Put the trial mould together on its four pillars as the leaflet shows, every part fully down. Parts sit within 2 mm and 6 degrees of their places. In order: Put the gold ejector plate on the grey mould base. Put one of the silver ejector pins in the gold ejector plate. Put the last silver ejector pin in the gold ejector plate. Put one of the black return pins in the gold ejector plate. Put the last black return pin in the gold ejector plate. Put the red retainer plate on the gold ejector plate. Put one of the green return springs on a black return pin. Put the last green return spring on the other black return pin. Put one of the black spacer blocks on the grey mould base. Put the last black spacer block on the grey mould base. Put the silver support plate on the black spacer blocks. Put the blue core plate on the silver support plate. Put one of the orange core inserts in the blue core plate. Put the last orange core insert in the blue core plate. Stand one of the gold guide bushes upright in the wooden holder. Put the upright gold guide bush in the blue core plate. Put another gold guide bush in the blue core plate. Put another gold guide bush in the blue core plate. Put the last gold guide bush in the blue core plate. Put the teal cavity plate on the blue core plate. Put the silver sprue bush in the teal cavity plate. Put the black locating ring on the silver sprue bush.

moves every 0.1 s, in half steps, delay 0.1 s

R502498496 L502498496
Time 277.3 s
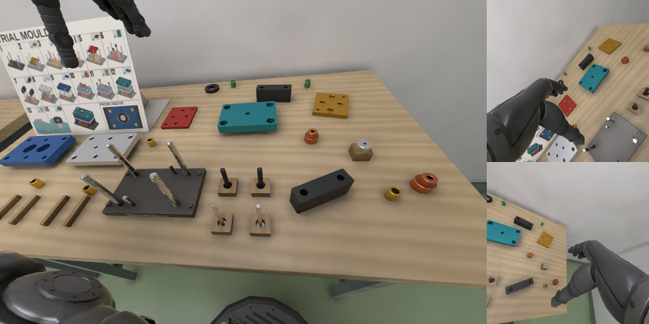C549 R542494295500600500545500589096t515488623i521606624m504606625r487607622l472604602e582485228 L454514322500600500455500411096t515512623i521394624m504394625r487393622l472396602e383507269 E527536

E489504
E464513
L500496498 E433525
E410533
E407534
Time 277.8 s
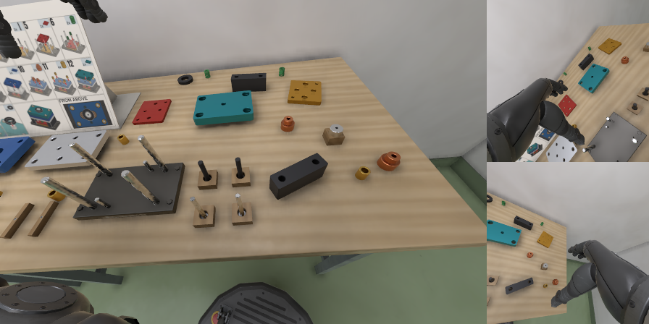C554 R530492302500600500530500595096t515488623i521606624m504606625r487607622l472604602e581484242 L439513314500600500470500405096t515512623i521394624m504394625r487393622l472396602e378505251 E518539

E427526
hold
hold
hold
hold
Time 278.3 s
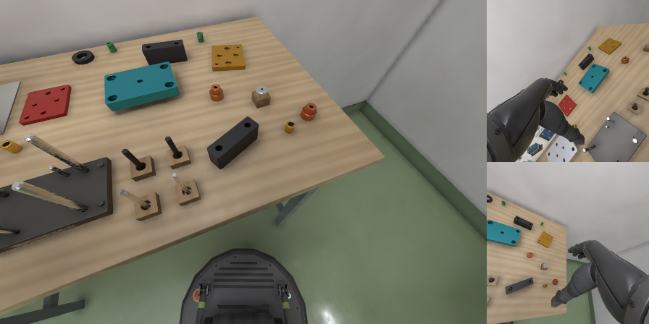C561 R508490309500600500501500600096t515488623i521606624m504606625r487607622l472604602e574481266 L417510294500600500499500400096t515512623i521394624m504394625r487393622l472396602e377503216 E500546

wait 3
R502494496 L502494496
R502482494e496492502 L502484494e501484490
R501468490502500500500e496480502 L502468492502500500500e503466484
R501454490e496466500 L504454492e503448478
R501448490502500500500e494458496 L504446492e505438480
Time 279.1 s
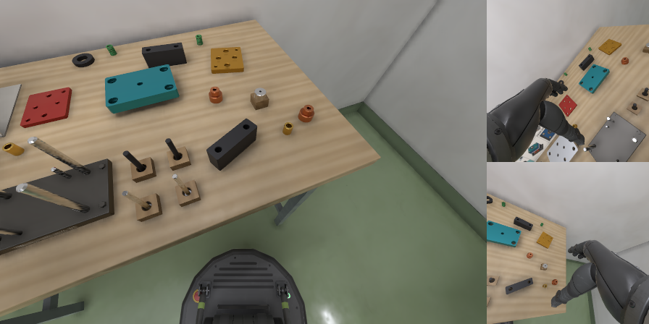C560 R507489310500600500501500600096t515488623i521606624m504606625r487607622l472604602e573482268 L417510295501600500499500400096t515512623i521394624m504394625r487393622l472396602e377503215 E500546

R502440496e490454492 L502438496e509430482
R502444500e492454492 L502444498e507434484
R502448500e494454492 L502448500502500500500e505438484
R502452500e496454492 L502452500e503440486
R502452500e496454490 L502452500e503440488
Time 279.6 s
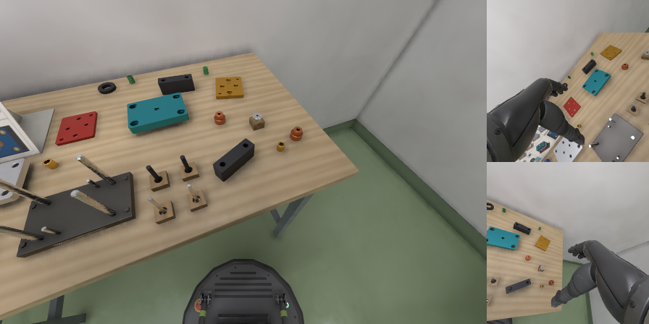C556 R507491318500600501501499600096t515488623i521606624m504606625r487607622l472604602e571486275 L417512303500600501499501400096t515512623i521394624m504394625r487393622l472396602e379502220 E500546

R502454500e496456492 L502452500e504442490
R504454500e496456492 L502452500e504442492
R504454502e496456492 L502454500e504442492
R502456502e496456492 L504456500e504444492
R502454502e494456492 L504454502e504444494
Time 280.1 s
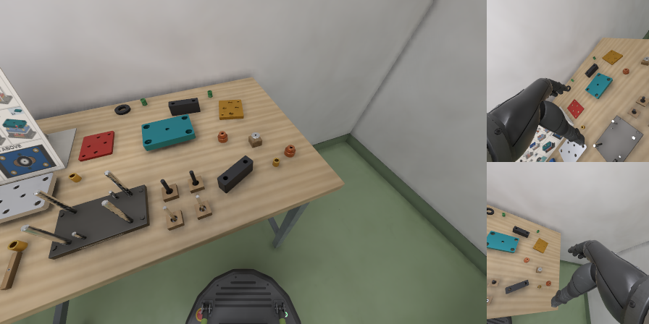C552 R507494326500600501501499600096t515488623i521606624m504606625r487607622l472604602e570490281 L417515311500600501499501400096t515512623i521394624m504394625r487393622l472396602e381501225 E500546

R502454502e496456494 L502452502500500500500e504444496
R504454502e496456494 L502452502e504444496
R504456502e496458496 L502454502498500500500e504446498
R504460504498500500500e496460498 L502458504e504448498
R502468504e500462500 L502466504e500454498
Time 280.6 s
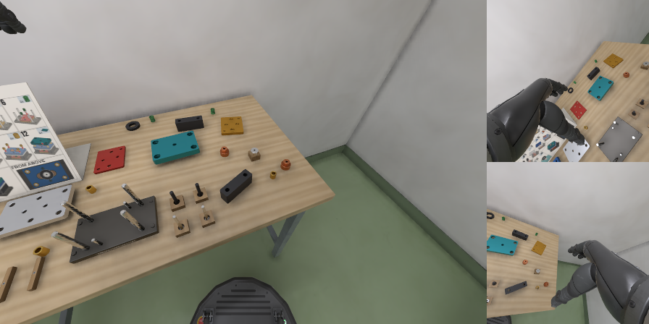C549 R507497333500600501501499600096t515488623i521606624m504606625r487607622l472604602e569492285 L417517317501600501499501400096t515512623i521394624m504394625r487393622l472396602e382501230 E500546

R502478504e502472502 L502478504e496466498
hold
R504498502
L504498500
hold
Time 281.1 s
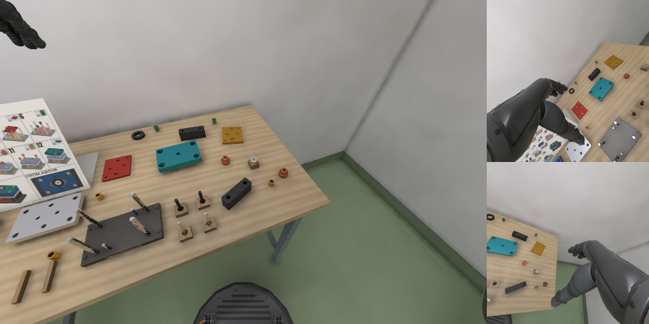C548 R507500336500600500501500600096t515488623i521606624m504606625r487607622l472604602e570495289 L417521321500600500499500400096t515512623i521394624m504394625r487393622l472396602e382502233 E500546

hold
hold
B500500503
B499498510
B498496521
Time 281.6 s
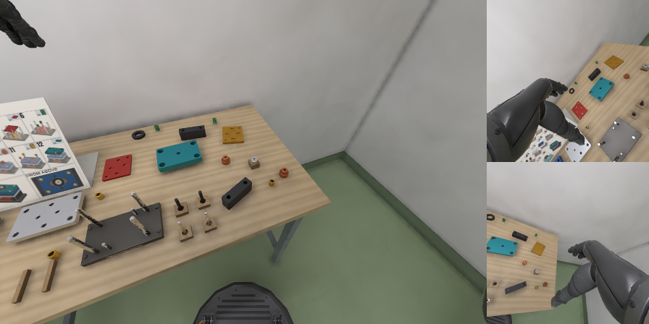C548 R507500336500600500501500600096t515488623i521606624m504606625r487607622l472604602e570494288 L417520321501600500499500400096t515512623i521394624m504394625r487393622l472396602e382501233 E500546

B498494532
B497493541
B496491550
B495490559
B495488566
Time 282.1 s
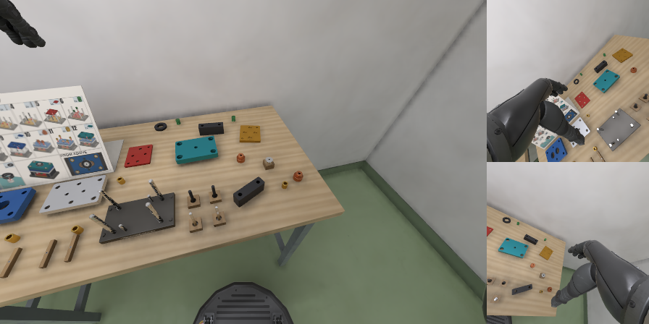C548 R508500336500600500501500600096t515488623i521606624m504606625r487607622l472604602e571494287 L417520321501600500499500400096t515512623i521394624m504394625r487393622l472396602e382501235 E500546

B495487572
B495486576
R504498500 B495486580
B495486581
B494485582
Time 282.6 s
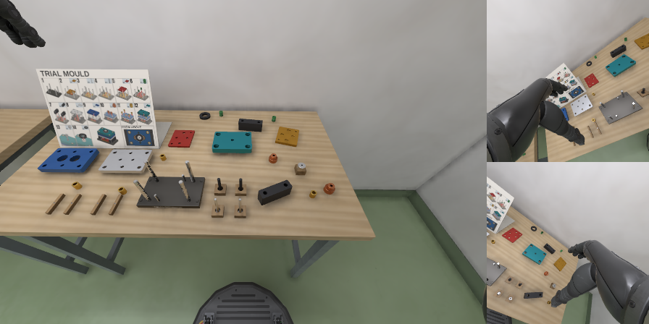C548 R508500336500600500501500600096t515488623i521606624m504606625r487607622l472604602e571494287 L417520321501600500499500400096t515512623i521394624m504394625r487393622l472396602e381501237 E500546

B494485582
B495486579
B495487575
B495488570
B495489563
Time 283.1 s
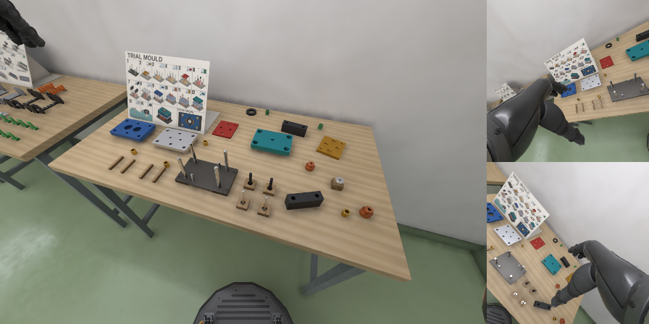C548 R507500336500600500501500600096t515488623i521606624m504606625r487607622l472604602e571494287 L417520321501600500499500400096t515512623i521394624m504394625r487393622l472396602e381501236 E500546

B496490556
B497491547
B497493538
B498495528
B499497518
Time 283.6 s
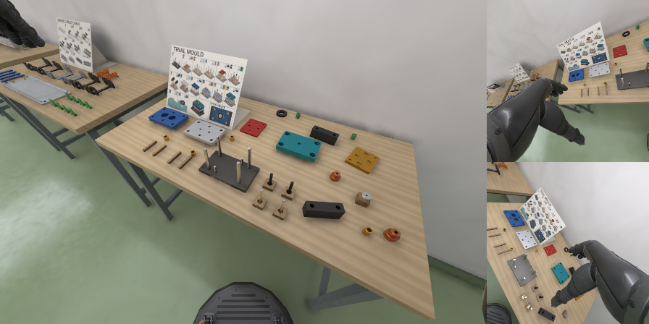C548 R507500336500600500501500600096t515488623i521606624m504606625r487607622l472604602e570494288 L417520321501600500499500400096t515512623i521394624m504394625r487393622l472396602e381501234 E500546

hold
hold
hold
hold
hold
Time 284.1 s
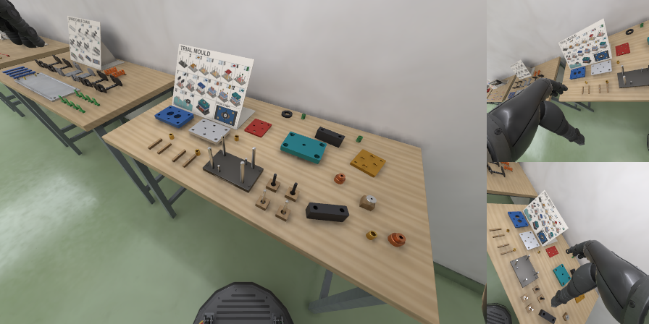C548 R507500336500600500501500600096t515488623i521606624m504606625r487607622l472604602e570494288 L417520321501600500499500400096t515512623i521394624m504394625r487393622l472396602e382501232 E500546

hold
hold
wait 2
L498498500
L488498499502496498500
L472500499504494498500
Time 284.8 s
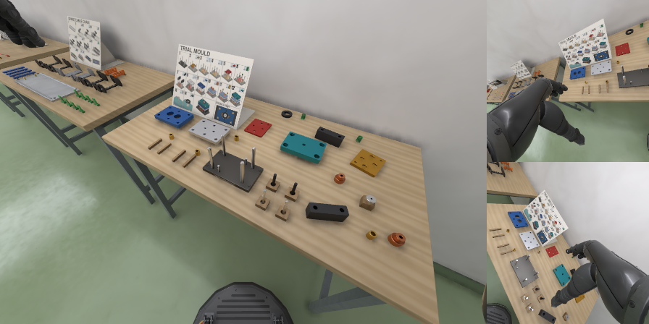C548 R507500336500600500501500600096t515488623i521606624m504606625r487607622l472604602e570494288 L417520321501600500499500400096t515512623i521394624m504394625r487393622l472396602e382501232 E500546

L454504498504490496500e483522483
L438506499504488494500e481528477
L424512497506484492500e475536473
L414520498506484492500e471548473
L408530498506482490500e467556475
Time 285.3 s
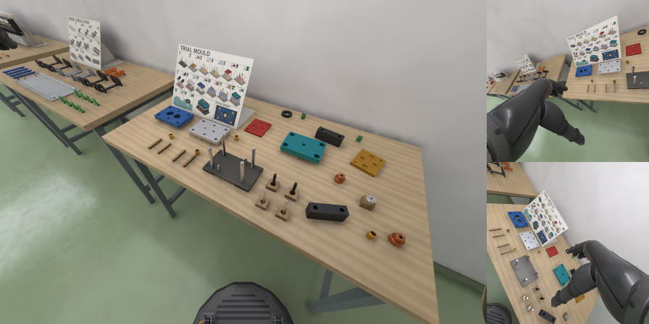C548 R507500336500600500501500600096t515488623i521606624m504606625r487607622l472604602e570494288 L404522320505600504508504400096t515512623i521394624m504394625r487393622l472396602e377508228 E500546

L406542500504482490500e467566479
L408554504503484488500e465574486
L414568508501486488500e468580493
L425578515499488488500e470584503
L441588523498492490500e475584513
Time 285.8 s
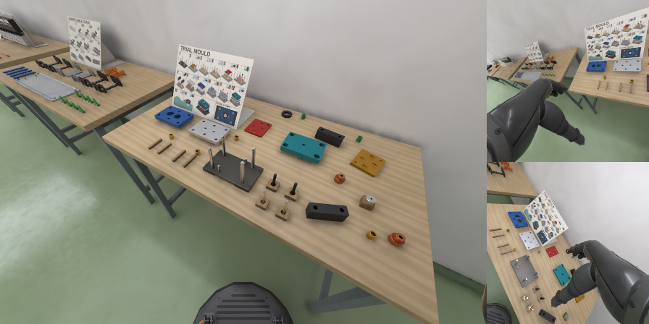C548 R507500336500600500501500600096t515488623i521606624m504606625r487607622l472604602e570494289 L382534320515598510522506403096t515512623i521394624m504394625r487393622l472396602e369524224 E500546

L457594532498496492500e479582525
L478594543496500494500e484580537
L496592550496504496500e488572549
L513586557494508498500e495564558
L527576563496512504500e501554564
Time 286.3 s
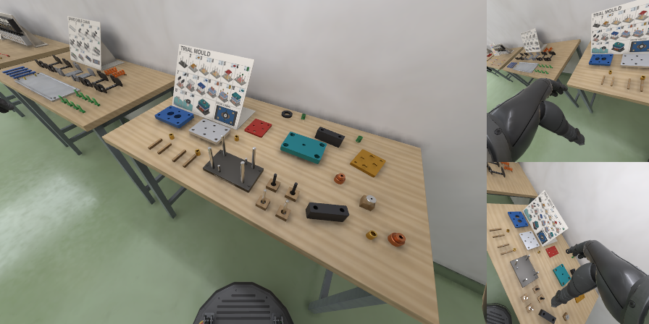C548 R508500336500600500501500600096t515488623i521606624m504606625r487607622l472604602e570494289 L372554327522597509526503403096t515512623i521394624m504394625r487393622l472396602e365544231 E500546

Re496500500 L541568566494514506500e505544568
L549554564496516510500e509530568
L555542564499516514500e511518570
L559536561499516516500e515514569
L552522552499514516500e515504557
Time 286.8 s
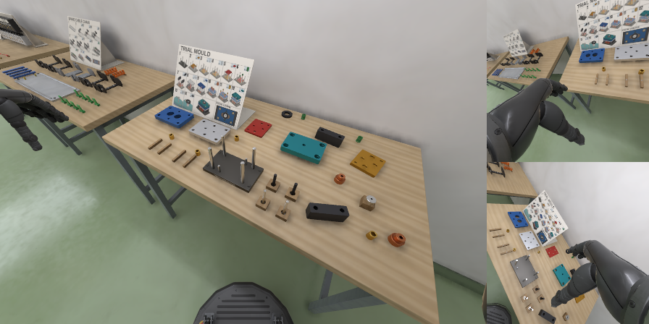C548 R508500336500600500501500600096t515488623i521606624m504606625r487607622l472604602e570495288 L380573344517599502513499401096t515512623i521394624m504394625r487393622l472396602e365554247 E500546

L548512544501514516500e514496549
L542506538501512516500e514494541
L535502530501510514500e514494537
L527500523501508512500e511492530
L519498513502506508500e507492518
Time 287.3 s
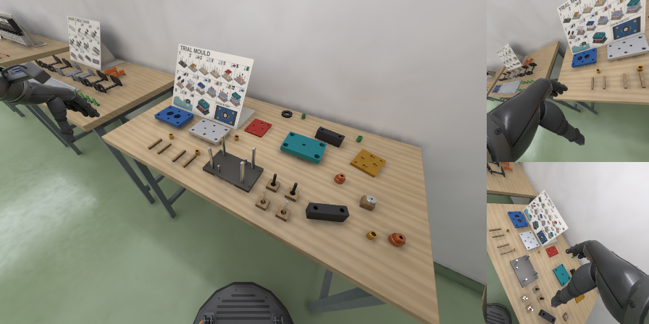C548 R508500336500600500501500600096t515488623i521606624m504606625r487607622l472604602e570494288 L390576355504600499502499400096t515512623i521394624m504394625r487393622l472396602e369554260 E500546

L512496507
hold
L504498498500500502500
hold
hold
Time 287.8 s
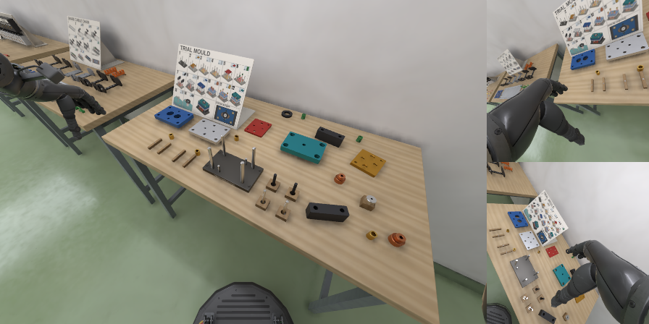C548 R507500336500600500501500600096t515488623i521606624m504606625r487607622l472604602e570494288 L392576358500600500500500400096t515512623i521394624m504394625r487393622l472396602e370553262 E500546

hold
L502496498
hold
L504494496
L504492496
hold
L502496498
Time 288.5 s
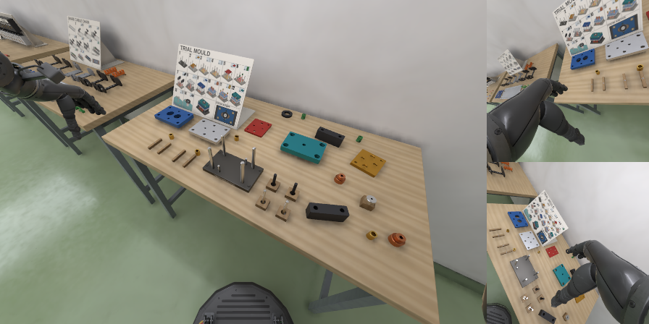C548 R507500336500600500501500600096t515488623i521606624m504606625r487607622l472604602e570494288 L393576357500600500500500400096t515512623i521394624m504394625r487393622l472396602e370553262 E500546

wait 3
R502500498500500502500
R500504500496500506500
R498510500494498510500
R496514502491498514500e510508506
R494518504487498521500e516510505
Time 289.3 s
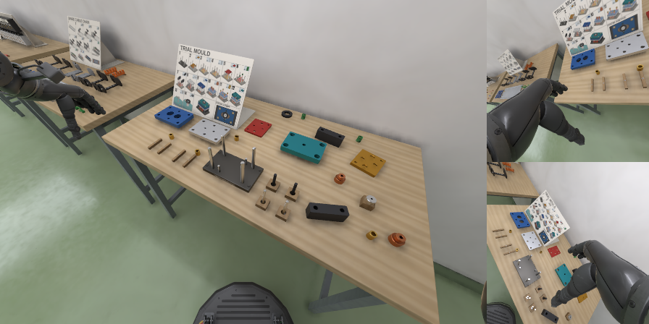C548 R507501336497600498500502600096t515488623i521606624m504606625r487607622l472604602e571495289 L393576357500600500500500400096t515512623i521394624m504394625r487393622l472396602e370552263 E500546

R490522504483500527500e518514507
R488526505481500531500e525520511
R486528503478502537500e527524513
R486526503472502543500e533528515
R486524501466504548500e535534514
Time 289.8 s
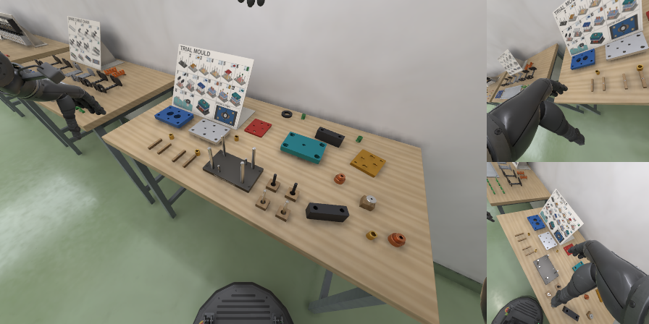C548 R503507337475595483498517599096t515488623i521606624m504606625r487607622l472604602e576499291 L393576357500600500500500400096t515512623i521394624m504394625r487393622l472396602e370553262 E500546

R486518501464508552500e537534514
R486514501459512556500e541540514
R490506504453514560500e543544512
R494498508447518564500e545546510
R503492516441522567500e548552508
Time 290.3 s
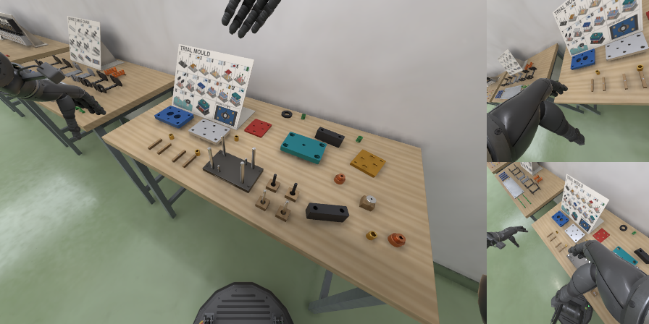C548 R497510337437565458490547588096t515488623i521606624m504606625r487607622l472604602e585509295 L392576357500600500500500400096t515512623i521394624m504394625r487393622l472396602e369553262 E500546

R513482525435526571500e550554506
R528476539427530573500e552558502
R544474552421534574500e554560496
R563474569415536576500e554562492
R582484584411538576500e553564488
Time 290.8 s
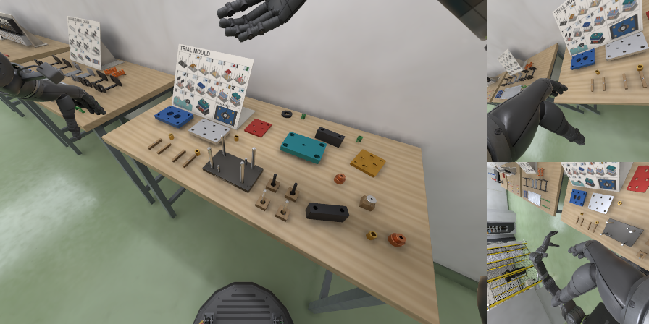C548 R498505343410500456472577558096t515488623i521606624m504606625r487607622l472604602e598522296 L392576357500600500500500400096t515512623i521394624m504394625r487393622l472396602e369553262 E500546

R603496599405540578500e553562482
R627518610399542579500e555564475
R648542617396542581500e555566467
R666574619394544581500e552562466
R679606614392544583500e550560458
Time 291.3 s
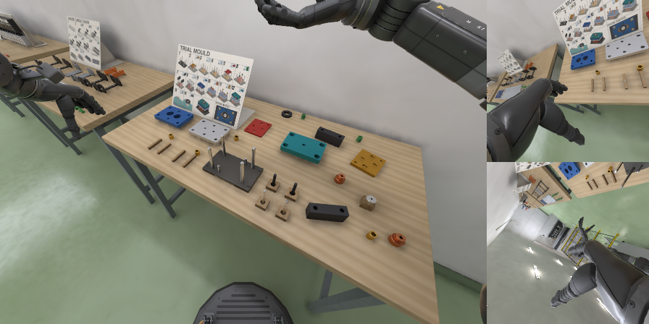C548 R525503374434430527428569503096t515488623i521606624m504606625r487607622l472604602e611537292 L392576357500600500500500400096t515512623i521394624m504394625r487393622l472396602e369553262 E500546

R689638597392546583500e548556454
R694670577392546585500e546556448
R692700549392548587500e542550448
R685720518396550587500e539544442
R670722486400552585500
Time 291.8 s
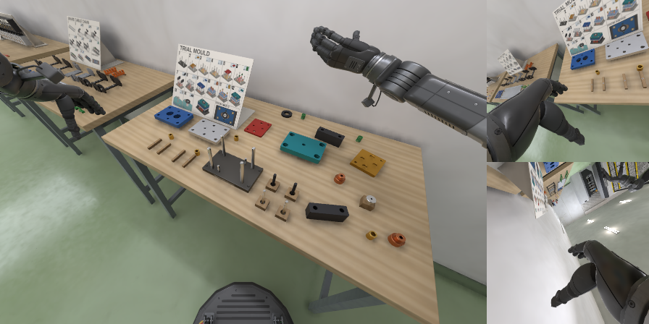C548 R573541401500472596400504501096t515488623i521606624m504606625r487607622l472604602e623551281 L392576357500600500500500400096t515512623i521394624m504394625r487393622l472396602e369553262 E500546

R645686475407554578500
R604602487427552559500
R562524505444544543500e491480516
R531480511453534530500e483474529
R524468503457528526500
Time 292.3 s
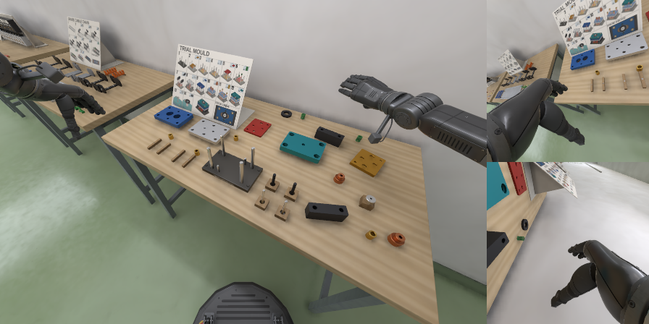C548 R605581400534551579421469553096t515488623i521606624m504606625r487607622l472604602e626554275 L392576357500600500500500400096t515512623i521394624m504394625r487393622l472396602e369553262 E500546

R531482487455524522500
R551498468455522520500
R564514451453518518500
R563522441455514518500
R551520440457506518500
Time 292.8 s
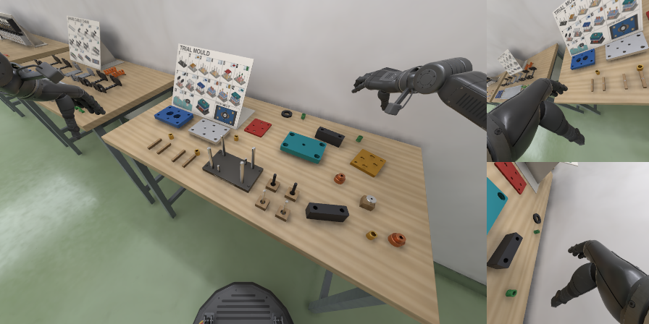C548 R616580395535582545439483578096t515488623i521606624m504606625r487607622l472604602e624548278 L392576357500600500500500400096t515512623i521394624m504394625r487393622l472396602e369552262 E500546

R539514438461502520500
R525506441467496522500
R515500443471494521500
R510496446475492521500
R506492450479492521500
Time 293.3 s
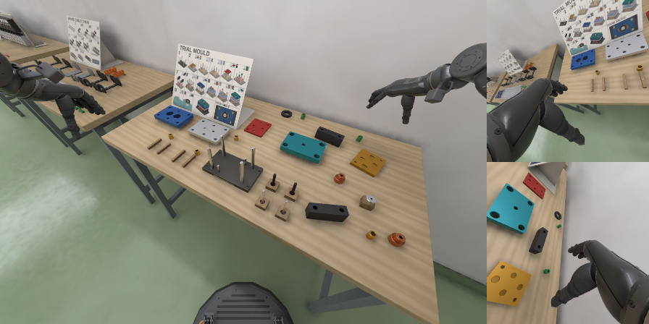C548 R624584381523596518441498581096t515488623i521606624m504606625r487607622l472604602e624547278 L392576357500600500500500400096t515512623i521394624m504394625r487393622l472396602e369552262 E500546

R502490456483490521500
R500488462487490519500
R499488468491490514500
R499490474493492512500
R499492480494494508500
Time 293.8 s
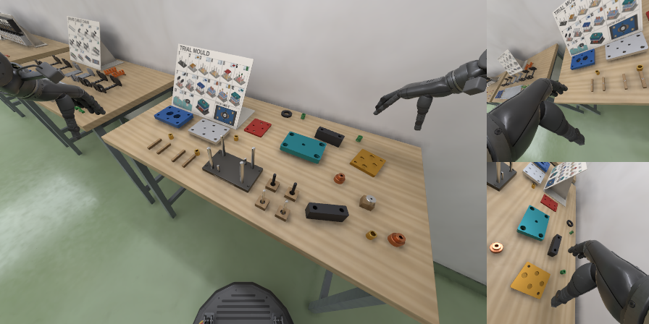C548 R624582369505600503434501576096t515488623i521606624m504606625r487607622l472604602e625547277 L392576357500600500500500400096t515512623i521394624m504394625r487393622l472396602e369552262 E500546

R497492486496496506500
R498494490
R500496494498500502500
hold
hold
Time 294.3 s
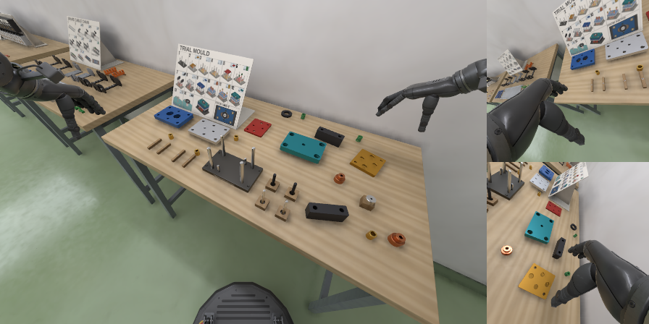C548 R624581366500600500432500573096t515488623i521606624m504606625r487607622l472604602e625547277 L392576357500600500500500400096t515512623i521394624m504394625r487393622l472396602e369552262 E500546

hold
hold
hold
R500494496
hold
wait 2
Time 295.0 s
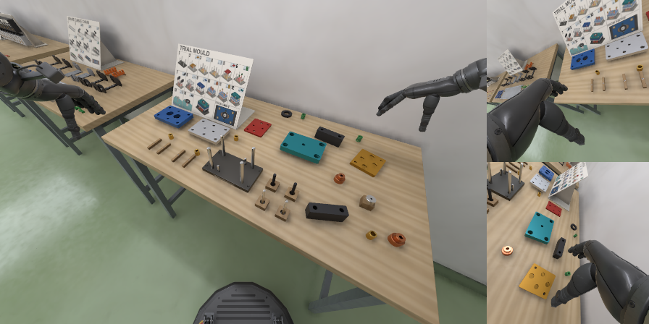C548 R624581366500600500432500573096t515488623i521606624m504606625r487607622l472604602e625547278 L392576357500600500500500400096t515512623i521394624m504394625r487393622l472396602e369552262 E500546

R500506498
R500518498
R500542498
R500564498
R500586496
R500598496e506532490
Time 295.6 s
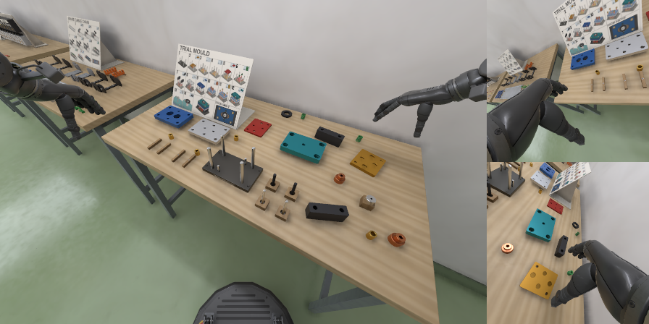C548 R624588366500600500432500574096t515488623i521606624m504606625r487607622l472604602e625550277 L392576357500600500500500400096t515512623i521394624m504394625r487393622l472396602e369552262 E500546

R500606498502500500500
R500604498
R498592498
R500574498
R500548498
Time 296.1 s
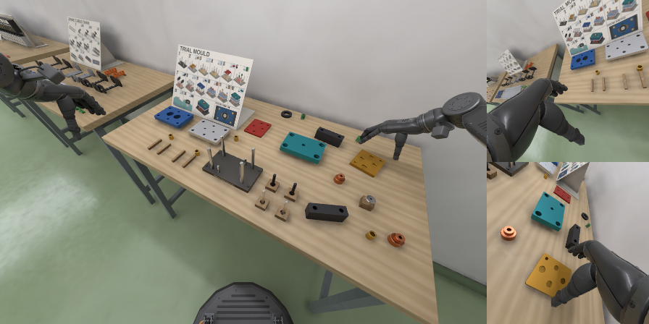C548 R624614366500600500432500573096t515488623i521606624m504606625r487607622l472604602e625560276 L392576357500600500500500400096t515512623i521394624m504394625r487393622l472396602e369553262 E500546

R500524498
R498508498
hold
hold
hold
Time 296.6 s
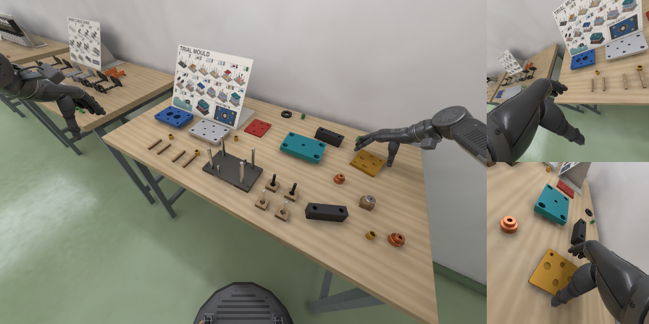C548 R624621366500600500432500573096t515488623i521606624m504606625r487607622l472604602e625563276 L392576357500600500500500400096t515512623i521394624m504394625r487393622l472396602e369553262 E500546

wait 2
Ri501500500r500492501l500498501
Ri502500500m501500500r500462496l502480507
Ri502500500m502500500r502437471l505449498
Rm502500500r502447450l507438471
Rr502475452l505459452
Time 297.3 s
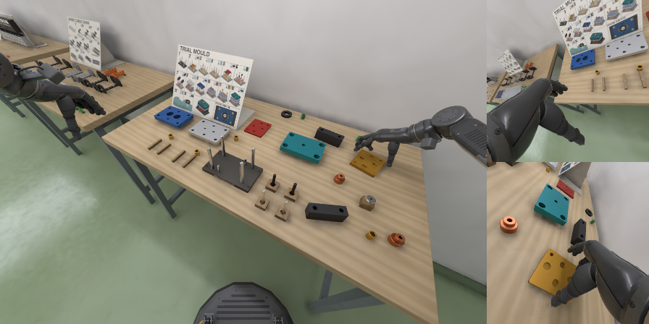C548 R624621366500600500432500573096t515488623i523606624m505606625r488552605l475565607e625563276 L392576357500600500500500400096t515512623i521394624m504394625r487393622l472396602e369553262 E500546

Rl502486463
Rr501500492l500501485
Rr501500498l501500498
R500502498r500500498l501500498
R500510496
R498520496
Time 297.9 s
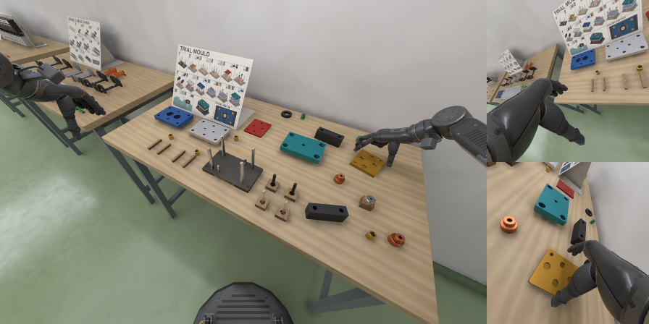C548 R624621366500600500432500573096t515488623i523606624m506606625r490540567l479538563e625563276 L392576357500600500500500400096t515512623i521394624m504394625r487393622l472396602e369553262 E500546

R498530496l500501499
R498530498500498500500
R500522498
R500512498l500500499
R500504498
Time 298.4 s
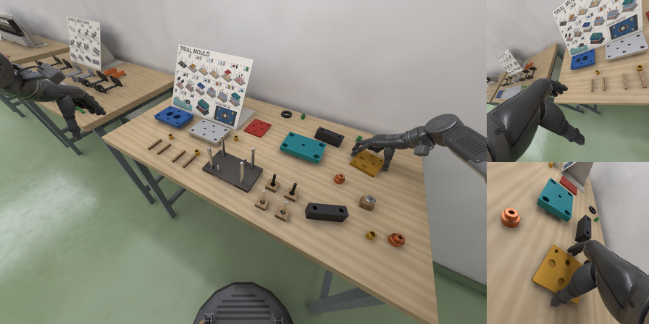C548 R624628366500600500432500573096t515488623i523606624m506606625r490540566l479539560e624566277 L392576357500600500500500400096t515512623i521394624m504394625r487393622l472396602e369553262 E500546

hold
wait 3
Rt500505501i500491501m500494500
Rt500511501i501486501m500489500
Rt500511501i501486500m500488500
Rt500505501i500500501m500494500
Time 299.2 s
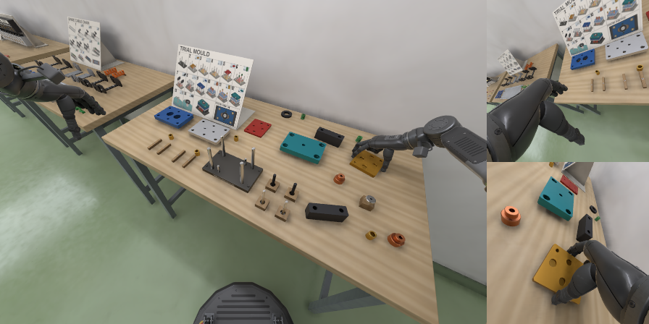C548 R624628366500600500432500573092t515493624i523598625m506600625r490540566l479539560e624566277 L392576357500600500500500400096t515512623i521394624m504394625r487393622l472396602e369553262 E500546

Rt500512503i499496502m500498501r500500499l500500499
Rt501523503i499490502m500494501r500500497l501500497
Rt501531502i499484501m500489500
Rt501529502m500488500r500500497l501501497
Rr500500497l501501497
